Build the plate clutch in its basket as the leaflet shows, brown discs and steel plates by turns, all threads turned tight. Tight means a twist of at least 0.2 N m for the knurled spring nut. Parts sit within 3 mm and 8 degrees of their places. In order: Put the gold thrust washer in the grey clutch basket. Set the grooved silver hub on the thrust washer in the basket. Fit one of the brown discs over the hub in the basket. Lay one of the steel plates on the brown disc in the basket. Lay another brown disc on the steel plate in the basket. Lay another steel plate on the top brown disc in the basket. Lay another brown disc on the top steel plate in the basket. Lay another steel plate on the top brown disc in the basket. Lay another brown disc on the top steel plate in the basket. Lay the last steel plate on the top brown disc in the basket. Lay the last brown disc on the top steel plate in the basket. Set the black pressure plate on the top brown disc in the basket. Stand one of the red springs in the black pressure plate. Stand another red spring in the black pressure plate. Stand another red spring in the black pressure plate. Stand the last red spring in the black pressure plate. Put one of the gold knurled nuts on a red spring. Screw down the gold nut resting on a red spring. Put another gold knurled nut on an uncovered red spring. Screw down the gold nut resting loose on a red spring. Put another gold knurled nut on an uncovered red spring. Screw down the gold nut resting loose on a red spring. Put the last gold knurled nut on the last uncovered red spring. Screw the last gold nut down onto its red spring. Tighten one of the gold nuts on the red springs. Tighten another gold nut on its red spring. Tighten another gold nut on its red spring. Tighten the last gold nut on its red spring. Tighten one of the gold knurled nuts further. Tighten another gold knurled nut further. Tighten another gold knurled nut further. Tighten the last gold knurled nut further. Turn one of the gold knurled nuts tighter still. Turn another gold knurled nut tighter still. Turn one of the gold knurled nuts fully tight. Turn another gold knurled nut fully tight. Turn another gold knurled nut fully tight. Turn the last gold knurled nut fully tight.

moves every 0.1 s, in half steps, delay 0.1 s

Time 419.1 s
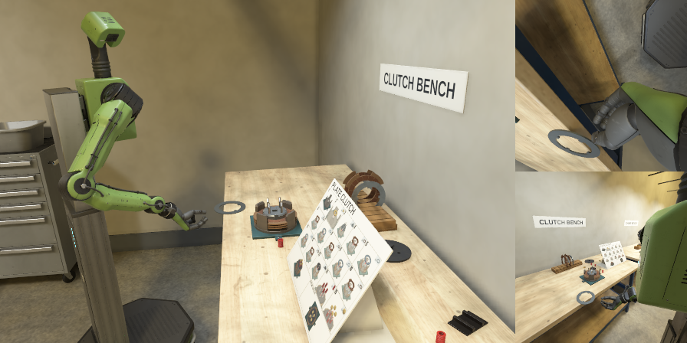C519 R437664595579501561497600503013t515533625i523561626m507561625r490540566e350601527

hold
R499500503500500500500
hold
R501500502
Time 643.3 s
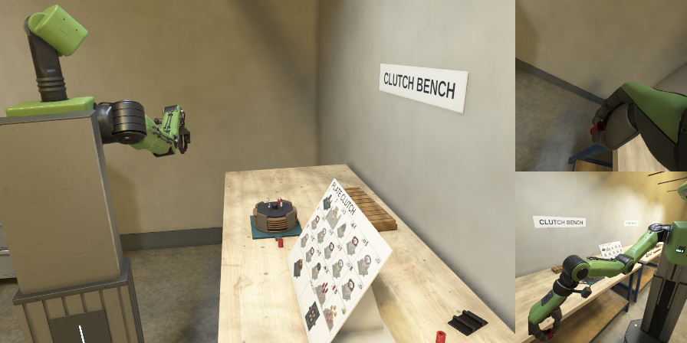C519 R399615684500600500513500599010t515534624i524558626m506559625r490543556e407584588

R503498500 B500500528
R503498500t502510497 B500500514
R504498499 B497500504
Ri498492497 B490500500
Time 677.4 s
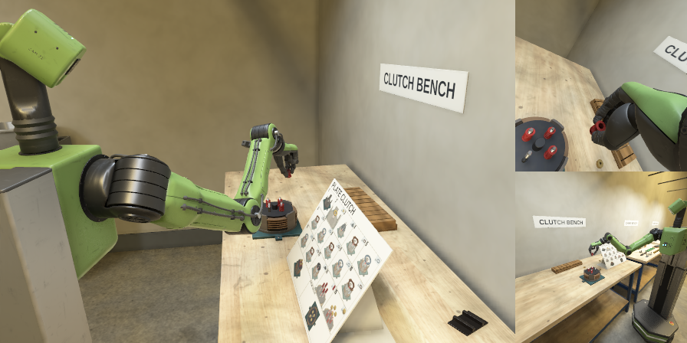C519 R519608556516597516552478582011t516534624i524560626m506559625r490543555e483605468

R435574521480494520500
R453570513484496515500
R472558507490498509500
R489536502
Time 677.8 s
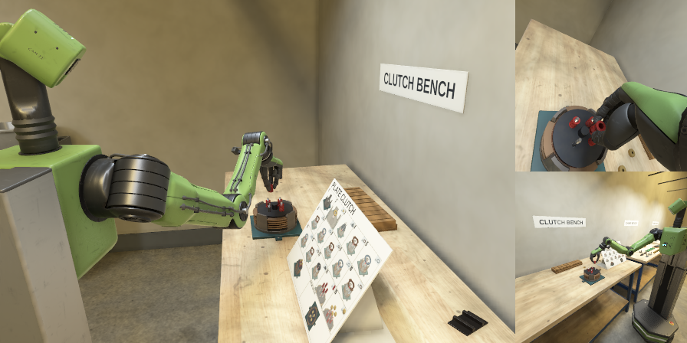C519 R505623560502600501550498587011t516534624i524560626m506559625r490543555e476604473

R496516501
hold
hold
R500500500
R501504498t501510497i499492497
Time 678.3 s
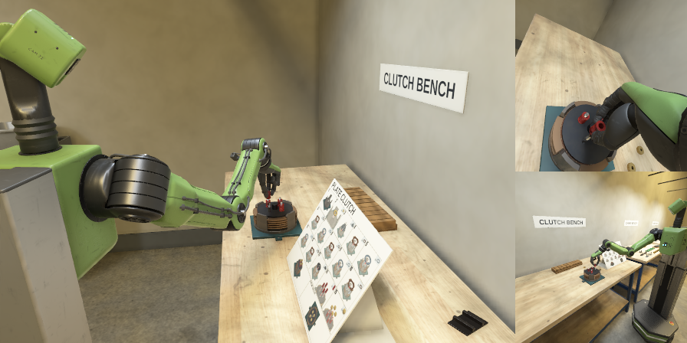C519 R504628561500600500550500587011t516534624i524560626m506559625r490543555e475605473

R503510497
R503510497500502500500
R501510496
R501510496
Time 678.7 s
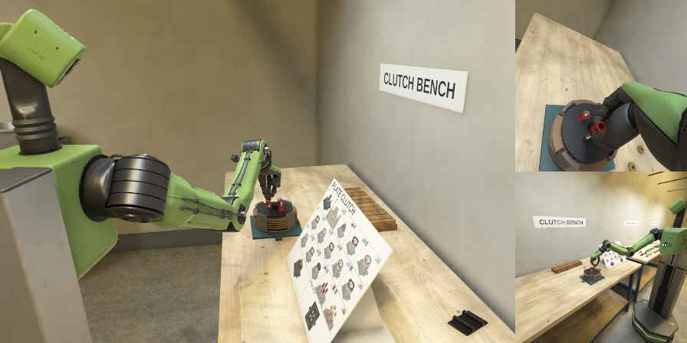C519 R504629560500600500550500587010t515534624i524559625m506559625r490543555e475606472

R501512498t502508498i498495498m500497499
R500510500t502507498m500498499
R500510500
R500510500r500500501
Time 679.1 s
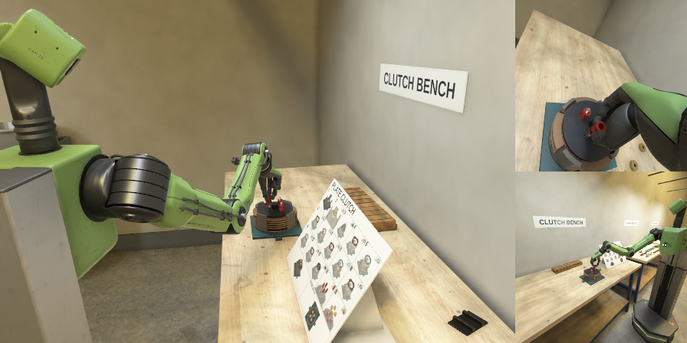C519 R504632560500600500550500586011t515533624i524560625m507559625r490543555e475607471

R500510500
hold
hold
hold
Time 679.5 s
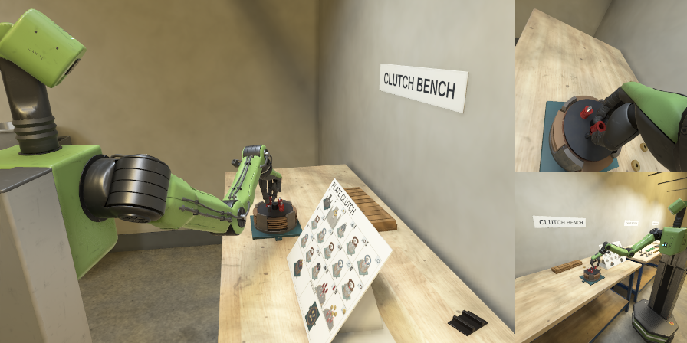C519 R504633560500600500550500586011t515533624i524559625m507559625r490543556e475608471

hold
R498510499
R498520499
R500526500
R500522500
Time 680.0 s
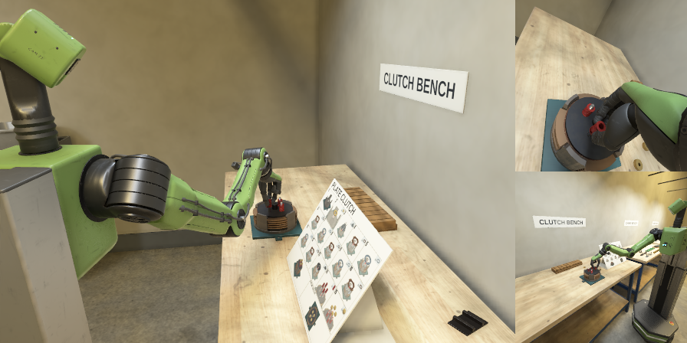C519 R504636560500600500550500586011t515533624i524559625m507559625r490543556e474608471

R498522499
R498520499
R500514500
hold
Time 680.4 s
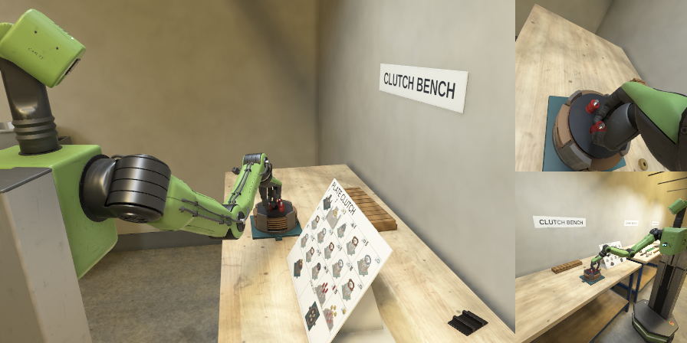C519 R504640560500600500550500586011t515533624i524559625m506558624r490543556e474610470

R500506500t501509498
Rt501510497
Rt502512496i499494498m500497499r500500499
R500500500500500500500
Rt501511497
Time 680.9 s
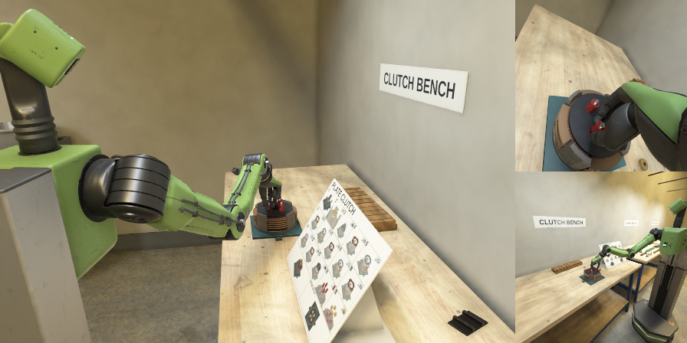C519 R504640560500600501550499586011t515533624i524559625m506558624r490543556e474610469

Ri499493498
hold
Rt501509497i499494498
Rt501504499i499498499m500499500
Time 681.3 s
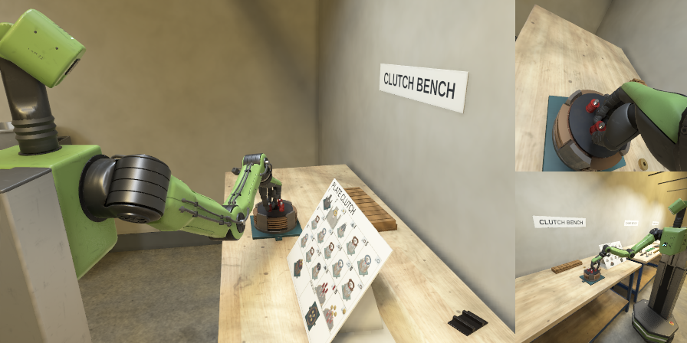C519 R504640560500600501550499586010t515534624i524559625m507558625r490543555e474610469

R499502502t500499500i500501500m500501500
Rt500498500i500502500m500502500
Rt500497500i500503500m500504500
Rt500497500i500504500m500505500
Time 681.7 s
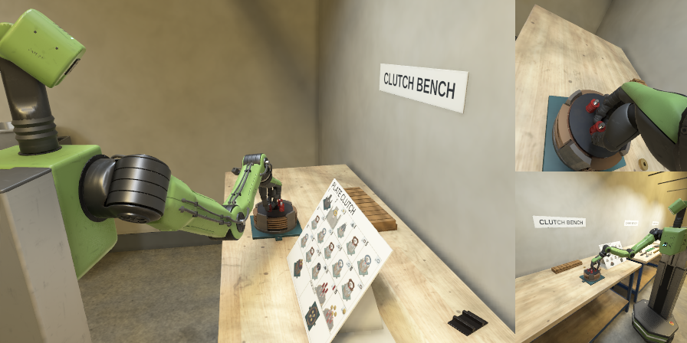C519 R504640560500600501550499586013t515532624i525561625m506559624r490543555e474610469

Rm500505501
Rm500506501
hold
R502490501m501506502
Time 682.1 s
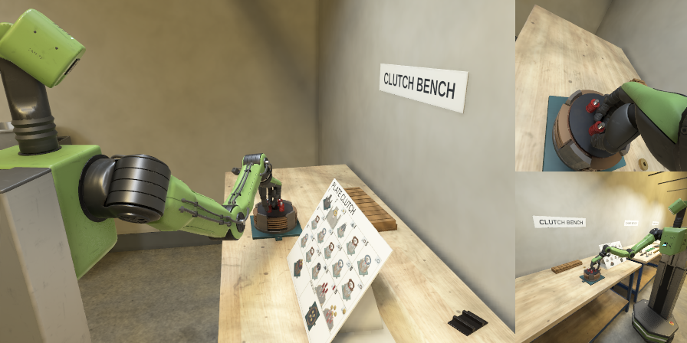C519 R504640560500600501550499586019t515529624i525565625m506561623r490543555e474610469

R502474501m501506502
R500464500
R498464499m499500500r500498504
R498476499t500499500i499501500r500497506
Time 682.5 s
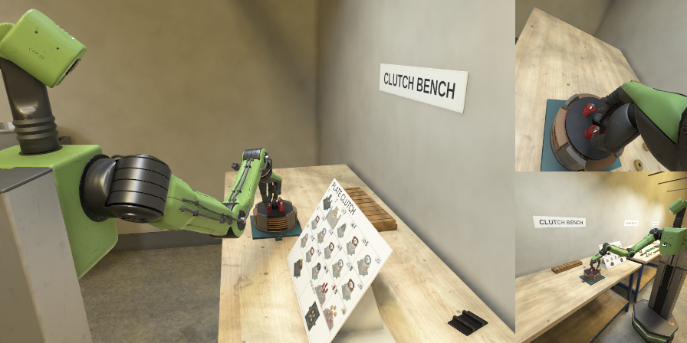C519 R504635560500600501550499586022t515529624i525565625m507567625r490543556e474609470

R500488500r500497507
R500498500497500501500r500499506
Rr500500504
R500500500500500500500
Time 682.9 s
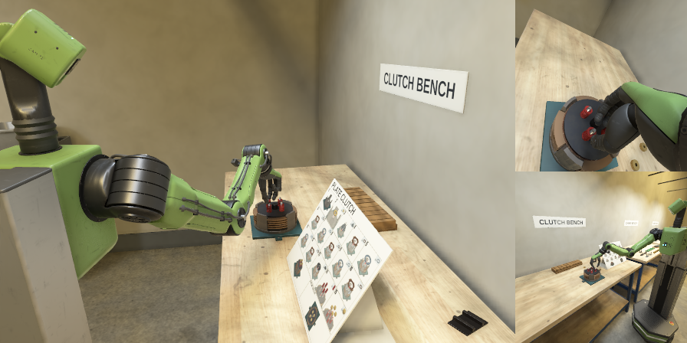C519 R504633560500600500550500586023t515528624i524566625m506566625r490540564e475608471

Rr500500501
Rr500500501
Rt500497501i500504501m500498499
Rt500487502i498516503m499487489
Rt500473501i497529501m499479472
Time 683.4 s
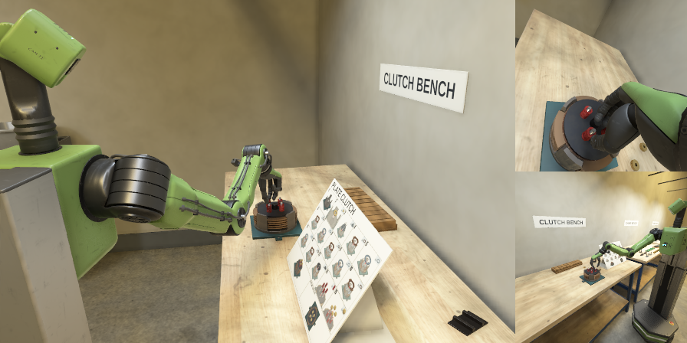C519 R504633560500600500550500586024t515527625i524567625m506566625r490540566e475608471

Rt500467498i494532497m500482460
Rt500473497i494523496m501491467
Ri495511497m501500481
Rm501500491
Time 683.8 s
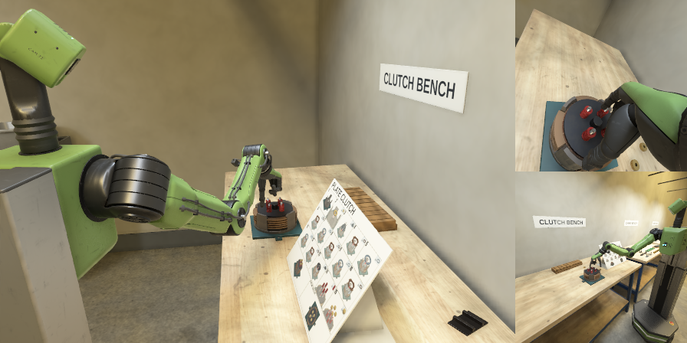C519 R504633560500600500550500586065t515493624i518602625m505543584r490540566e475608471

hold
Rm500500498
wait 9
R503500499500502500500t501502501i500498501
R521498489499508502500t501514502i500485502
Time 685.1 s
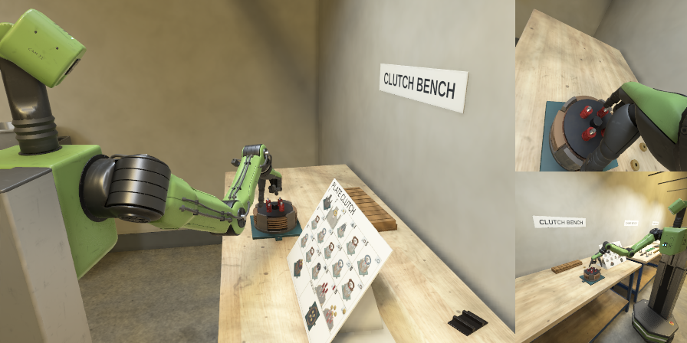C519 R504633560500600500550500586072t515488623i515605624m506544574r490540566e475608471

R546494478497518503500t500516501i500484501
R572490465496528505500t500512500i500487500
R587486455496534505500t500506500i500490500
R595486449496536505500i500487500
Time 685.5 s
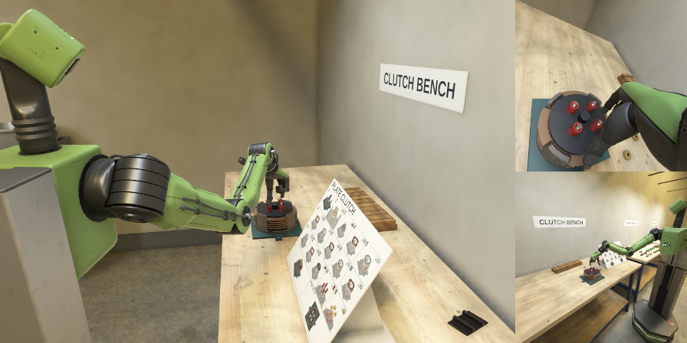C519 R513632556498600498560502580049t515502626i515589625m506544574r490540566e479606470

R596486448496538505500t500502498i500488500
R596488446495538507500t500509500i500495500
R598490442494538506500t500511500i500497500
R595488443495536507500t500511500
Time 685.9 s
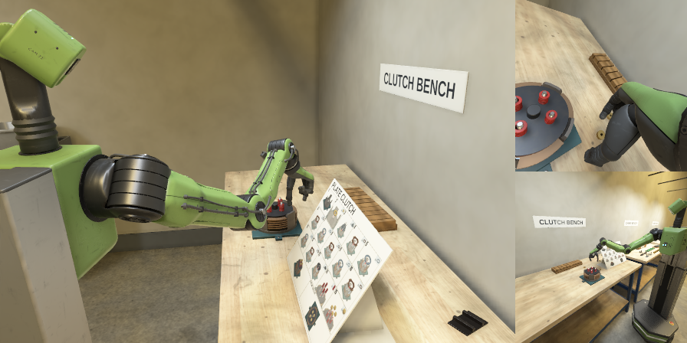C519 R532629545493600497579508560037t515507625i515576625m506544574r490540566e489602467

R586488444496534505500t500499500i500497500
R568490454499528504500t500503499i500493499m500500498r500500499
R546494468499518504500t500500499i499500500m500499500r500500501
R523496483499510502500t500506499i500497499m500500499r500500499
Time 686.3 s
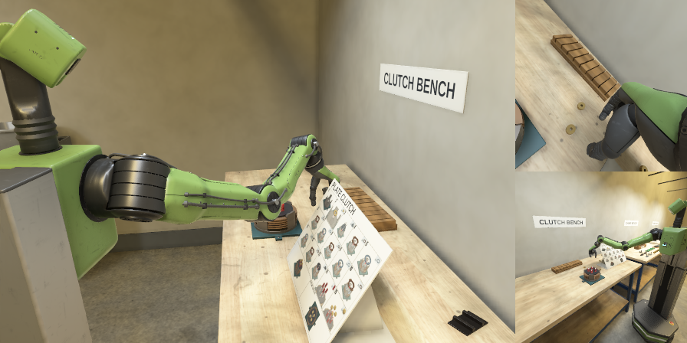C519 R550627534488599496591513539029t515514625i515572625m506544574r490540566e498595464

Rt500503500i500503500m500500501r500500501
hold
hold
B500500501
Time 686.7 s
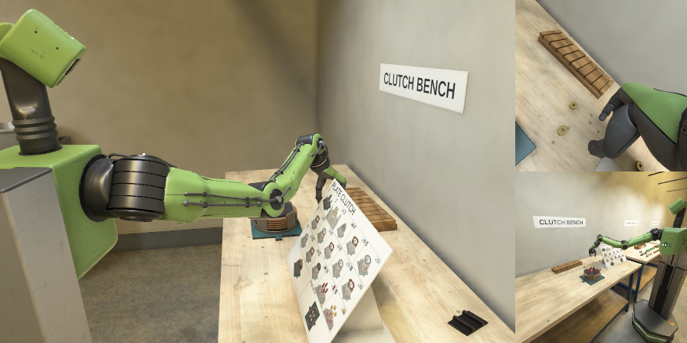C519 R553626532487599496593514535024t516519624i515573625m506543574r490540566e499593463

B500500510
R500500500r500500499 B500500528
R497500503 B500500546
R494500504 B500500558
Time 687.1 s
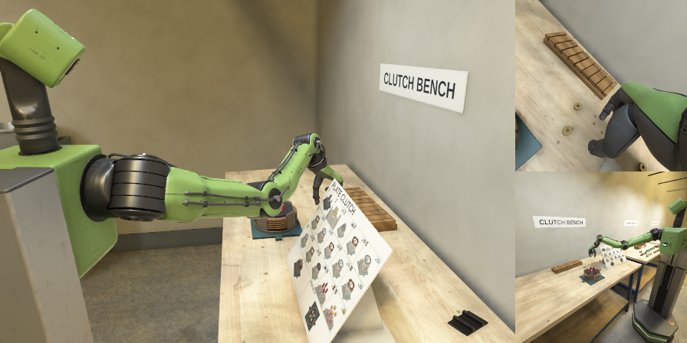C519 R549626537487599496591514538025t516519624i515574625m506543574r490540566e497593467

R495500502 B500500561
B500500557
R501500498500498500500 B500500544
B500500525
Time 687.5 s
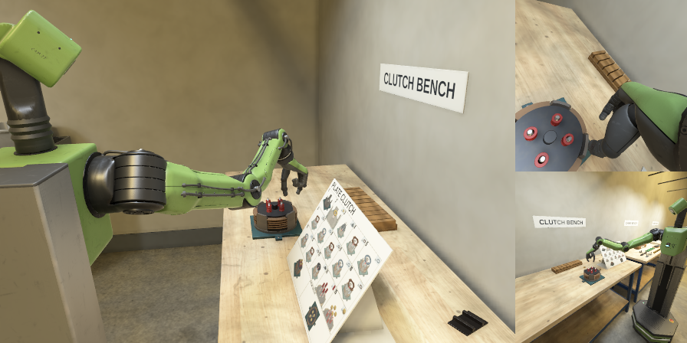C519 R522626560488599494584514553025t516519624i515574625m506543574r490540566e484593482

R503498499500500500500
R505498496
hold
R500500500
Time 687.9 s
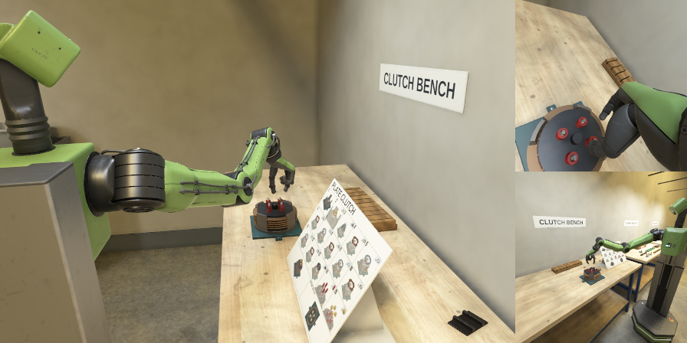C519 R515626565488599493581514557025t516519624i515574625m506543574r490540566e480593486

hold
hold
hold
R519502489498506499500
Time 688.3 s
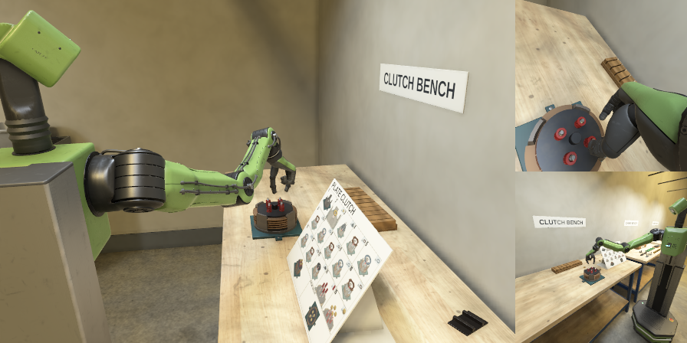C519 R515626565488599493581514557025t516519624i515574625m506543574r490540566e480593485

R540508476498512499500
R562516462498518496500
R572524454499522494500
R577532450500522493500
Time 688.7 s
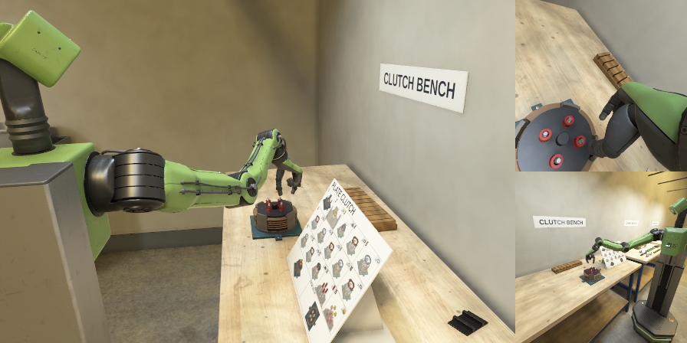C519 R523628561489599493585513550025t516519624i515574625m506543574r490540566e483594483

R575542449501522491500
R572550450505524489500
R570552450506524487500
R562550455507522490500
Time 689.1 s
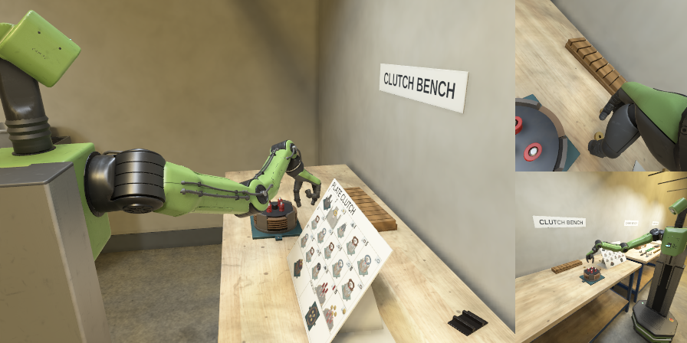C519 R539636551494600495593507535025t516519624i515574625m506543574r490540566e490598476

R550548461506518492500
R528550476503508495500
R508552491501498498500
R498548499
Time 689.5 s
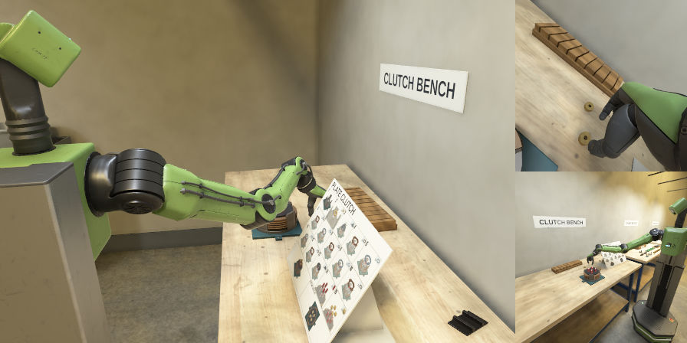C519 R550647543500600500597500524025t516519624i515574625m506543574r490540566e494602469

R497538501501496498500
R498522499501496498500
hold
R500500500
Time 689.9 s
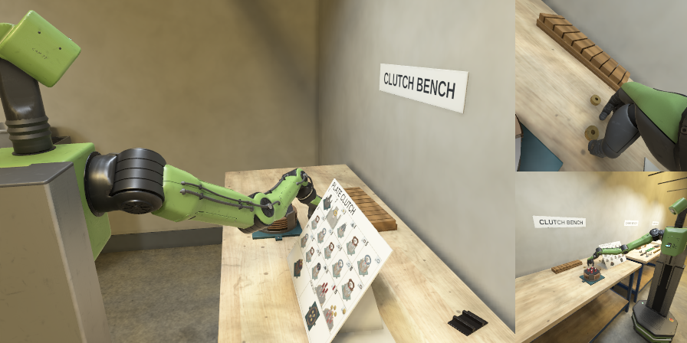C519 R549655543500600500596500527025t516519624i515574625m506543574r490540566e493604469

hold
R499502502
R499510502500498500500
R498520499500496500500
R498526499500496500500
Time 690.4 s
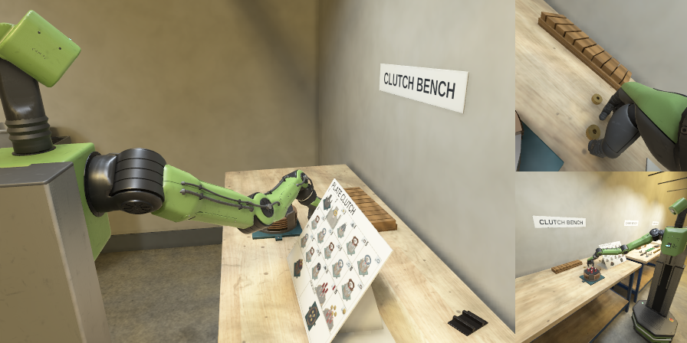C519 R549657543500600500596500528025t516519624i515574625m506543574r490540566e493604469

R498524499500496500500
R499514502
hold
hold
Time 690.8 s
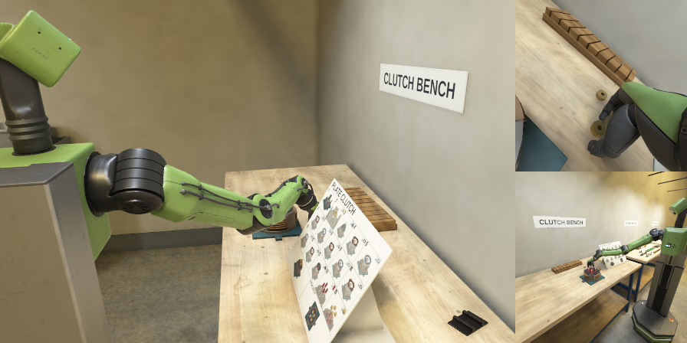C519 R549661543500600500595500530025t515519624i515574625m506543574r490540566e492605469

Rt500503500i500497500
Rt500504500i500496500
hold
Rt500504500i500496500
Ri500496500
Rt500503500i500496500
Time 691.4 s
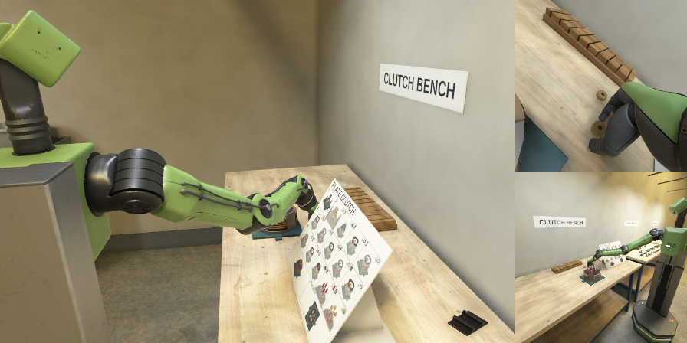C519 R549661543500600500595500530019t515523624i515570625m506543574r490540566e492605469

Rt500503500i500496500
Rt500504500i500496500
Ri500495500
Rt500504500i500495500
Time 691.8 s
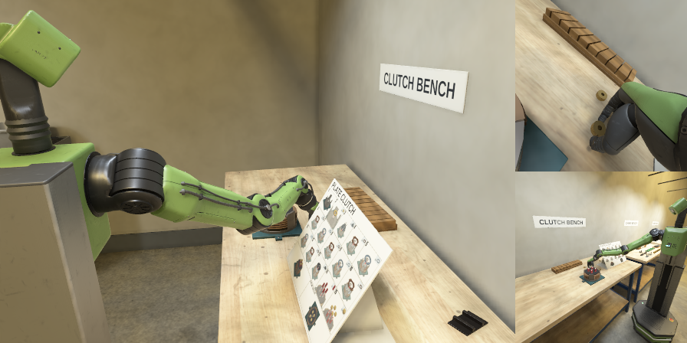C519 R549660543500600500595500530014t515526624i515567626m506543574r490540566e492605469

Ri500499500
Rt500502500i500496499
Rt500506498i501491497m500500498r500500498
Rt500510497i501487496m500500497r500500497
Rm500500497r500500497
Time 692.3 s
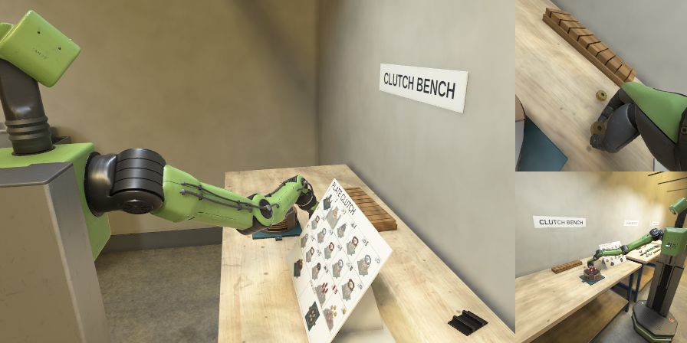C519 R549660543500600500595500530011t516528624i515565625m506543574r490540565e492605469

Rt501511497m500500497r500500497
Rm500500497r500500497
Rm500500497r500500497
Rm500500497r500501497
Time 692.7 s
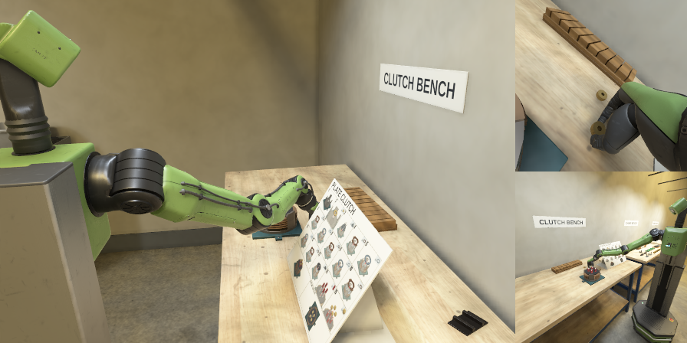C519 R549661543500600500595500530011t515528624i515564625m506544570r490540561e492605469

R500498500
R500482500500504500500m500500497r500501498
R499462502500506500500
R491444510500500500500m500500497r500501498
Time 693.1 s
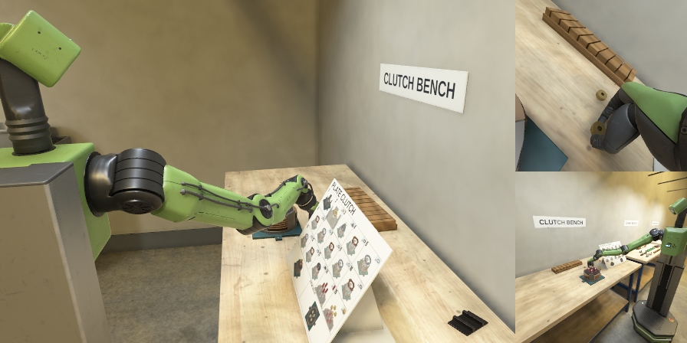C519 R549660543500600500596500529010t515528624i515564625m506544566r490541558e492605469

R478436522497494501500
R463432538496482502500
R450430553494472501500t500511497m500501499r500501499
R443432560496468502500
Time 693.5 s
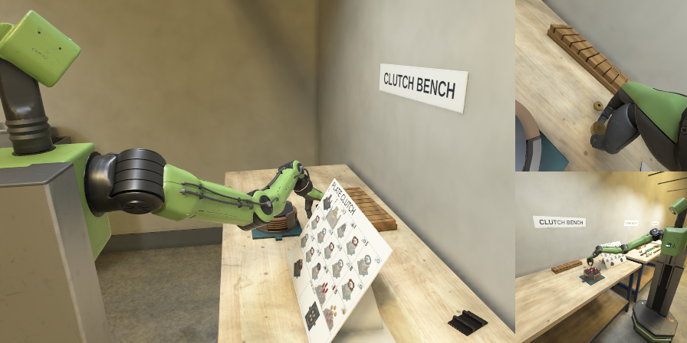C519 R545647547500600499594501534010t515528624i515564625m507544564r490542556e492602471

R437434561496466502500
R431440562499466502500
R426450563500466500500
R424466559503468499500
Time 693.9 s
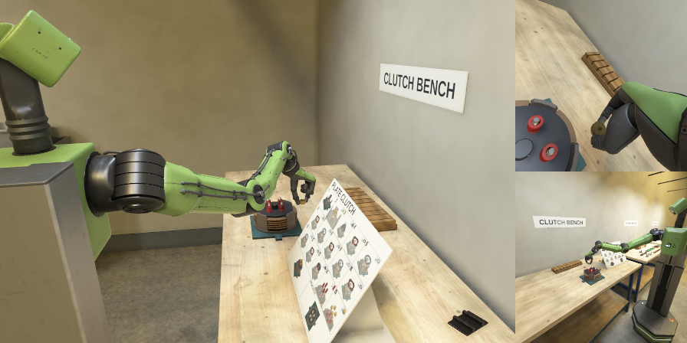C519 R532634560499600496583503555011t515529624i515564625m507545563r490543555e487597479

R424480555506474499500
R438494542507482500500
R457504529504488501500
R478506514
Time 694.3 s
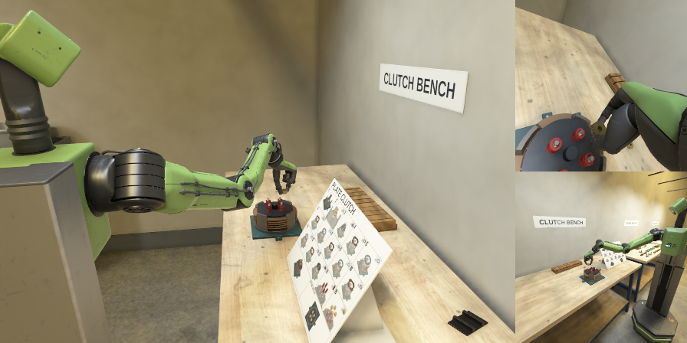C519 R517629571500600499571501570011t515529624i515564625m507545563r490543555e480596484

R491502506502498501500
R499500502
hold
hold
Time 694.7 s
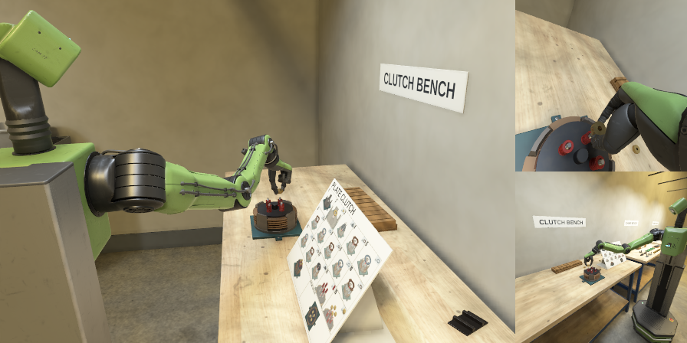C519 R515630573500600500569500572011t515529624i515564625m507545563r490543555e478596485

R501504498
R501508498t502511497
R502512497
R501512498500500500500
